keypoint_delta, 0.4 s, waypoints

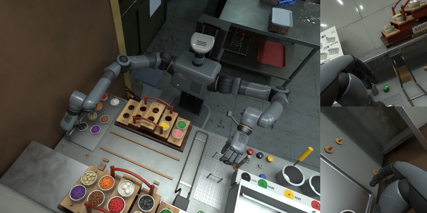R -464 1028 499, -16 98 7, -51 -2 -86, 39, tips 17 8 124, 27 83 125, 6 44 75, -13 40 67. L 318 889 313, -38 88 -30, 25 41 88, 36, tips 17 -20 124, 26 -73 125, 6 -73 125, -15 -73 121. Base. Camera 1869, 2 84 55, 100 -3 0

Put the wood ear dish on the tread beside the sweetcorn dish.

R525491534489500495508500495t500500500i500500500m500500499r500500500 L500500500499498496502502504t500500500i500499500m500500500r500500500
